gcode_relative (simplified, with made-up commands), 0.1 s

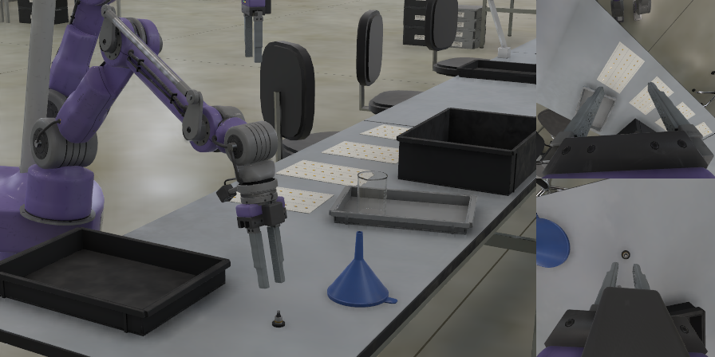R 258 -781 81, 10 -19 -98, -89 -46 0, 26. L 408 -68 357, 0 0 -100, 0 100 0, 80. Camera -121 -2162 692, 25 92 -29, 97 -26 0

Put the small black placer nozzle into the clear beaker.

T1 G91 G1 X1.5 Y-2.1 Z-12.9 A0.0 B0.0 C0.0 S22.1
